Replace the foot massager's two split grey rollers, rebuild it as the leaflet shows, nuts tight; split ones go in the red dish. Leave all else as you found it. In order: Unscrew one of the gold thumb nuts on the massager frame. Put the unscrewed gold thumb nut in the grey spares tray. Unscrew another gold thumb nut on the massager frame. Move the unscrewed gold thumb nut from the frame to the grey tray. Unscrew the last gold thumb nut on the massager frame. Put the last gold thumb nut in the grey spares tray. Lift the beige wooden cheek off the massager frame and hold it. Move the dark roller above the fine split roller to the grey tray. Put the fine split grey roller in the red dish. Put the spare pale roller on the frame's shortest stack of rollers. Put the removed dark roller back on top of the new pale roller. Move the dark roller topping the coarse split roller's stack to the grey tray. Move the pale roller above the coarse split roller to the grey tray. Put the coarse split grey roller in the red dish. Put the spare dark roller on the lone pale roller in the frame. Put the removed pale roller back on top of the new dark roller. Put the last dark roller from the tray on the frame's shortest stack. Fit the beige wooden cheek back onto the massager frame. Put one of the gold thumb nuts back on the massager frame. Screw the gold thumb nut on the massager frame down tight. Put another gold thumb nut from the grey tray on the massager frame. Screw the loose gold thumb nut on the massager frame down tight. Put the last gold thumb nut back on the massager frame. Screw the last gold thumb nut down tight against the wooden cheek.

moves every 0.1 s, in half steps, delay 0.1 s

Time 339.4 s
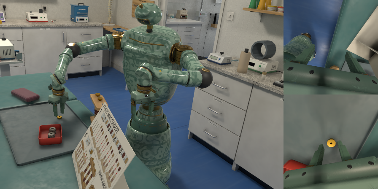C522 R396684601500600500550500587040e400604669 L512645537500600499418500443087e582597555

hold
hold
R501500499
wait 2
R500500503500502500500
R500502503500514500500
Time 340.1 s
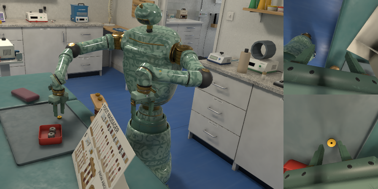C522 R396685601500600500550500587040e400604669 L512645537500600499418500443087e582597555

R502506504500526500500
R502510504500528500500
R500514503500524500500
R500520503500514500500
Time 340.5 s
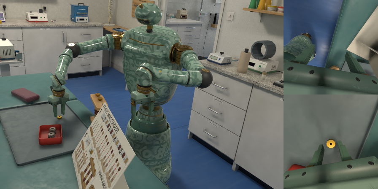C522 R396687602500600500564500577040e400605669 L512645537500600499418500443087e582597555

R501522501
R500512500
R500502500
hold
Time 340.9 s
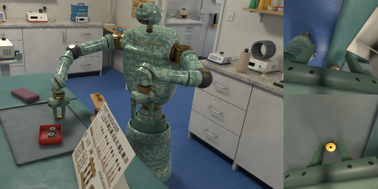C522 R396690602500600500567500574040e401607668 L512645537500600499418500443087e582597555

R501500501500500500481
hold
hold
hold
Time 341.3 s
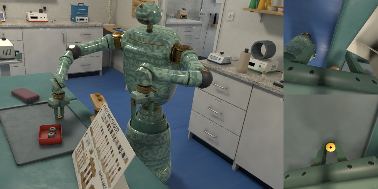C522 R396690602500600500567500574025e401607668 L512645537500600499418500443087e582597555

hold
R501498501499500501495
hold
R500498500500500500500
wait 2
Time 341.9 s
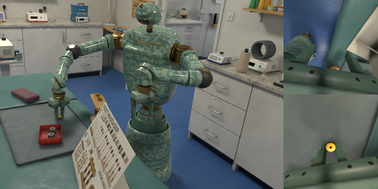C522 R396690602500600500567500574025e401607669 L512645537500600499418500443087e582597555

R503482500500496500500
R508462497500488500500
R519450491500468500500
R532448483500446500500
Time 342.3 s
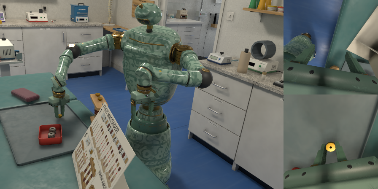C522 R398685601500600500561500579025e400604669 L512645537500600499418500443087e582597555

R547444475501424501500
R559438470503408500500e507472474
R565436467503402500500
R568436467500400500500
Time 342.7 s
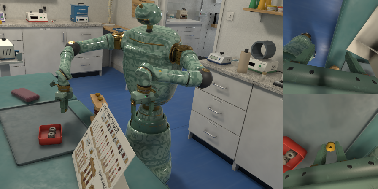C522 R408673596499600500506500600025e401598665 L512645537501600499418500443087e582597555

R569436468500400500500
R569434468500400500500
R572436468500400500500
R576438469501400499500
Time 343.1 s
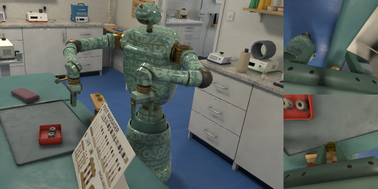C522 R423659589499600499435500576025e404595658 L512645537501600499418500443087e582597555

R579440472501400499500
R581442473501400499500
R585448475500400500500e536484454
R588456477500400500500
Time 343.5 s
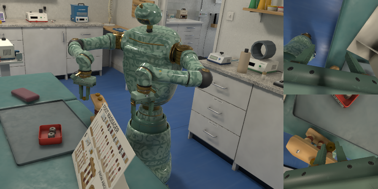C522 R441646583500600499401500510025e411592648 L512645537501600499418500443087e582597555

R590466481503402500500
R589476486503408500500
R573488491503426500500
R552498496500448500500
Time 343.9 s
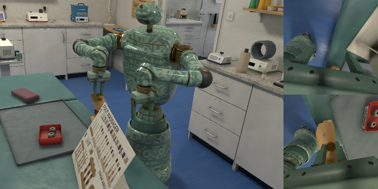C522 R460640579500600500418500443025e421592639 L512645537501600499418500443087e582597555

R527502500500474500500
R507500501500492500500
R500498500
hold
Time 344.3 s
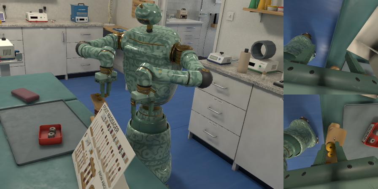C522 R465640579500600500429500430025e423593638 L512645537500600499418500443087e582597555

R500500500
R493516496
R484532494
R484538494
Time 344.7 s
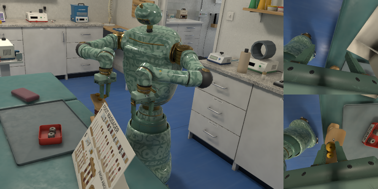C522 R463643578500600500429500430025e423596638 L512645537500600499418500443087e582597555

R490534496499500499500
R496520499
R499506501
hold
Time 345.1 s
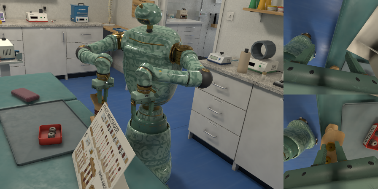C522 R462648577501600500429500430025e423600639 L512645537500600499418500443087e582597555

hold
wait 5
R500502500
R500506500
R500510500
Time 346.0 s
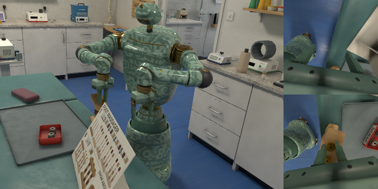C522 R462648577501600500429500430024e423600639 L512645537500600499418500443087e582597555

R500498500
hold
hold
hold
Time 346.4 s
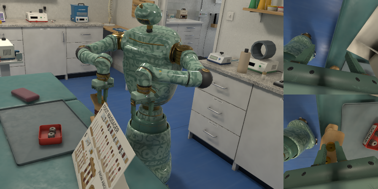C522 R461648577501600500429500430024e423600639 L512645537501600499418500443087e582597555

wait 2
R500500503
R500502503
hold
R501504501
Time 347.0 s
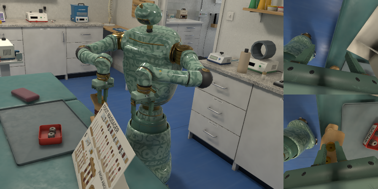C522 R462648577500600499429500430024e423600639 L512645537500600499418500443087e582597555

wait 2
R499504501
R500504503
R503504503
hold
R501504499
R500504500
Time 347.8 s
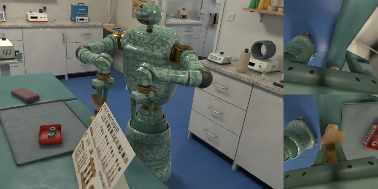C522 R462648577500600499429500430024e423600639 L512645537500600499418500443087e582597555

R500502500
hold
R497504500
hold
R497504503
hold
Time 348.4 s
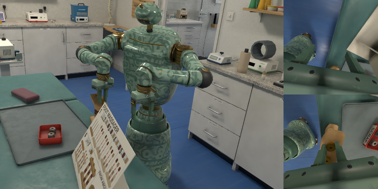C522 R462648577501600500429500430024e423600639 L513645537500600499418500443087e582597555

R497504506
hold
R502504504
hold
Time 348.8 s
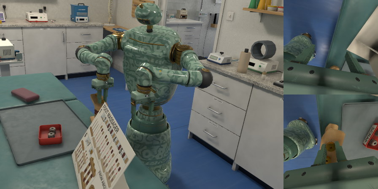C522 R461648578501600499429500430024e422600639 L512645537500600499418500443087e582597555

R504504501
R506504500
hold
R506502497
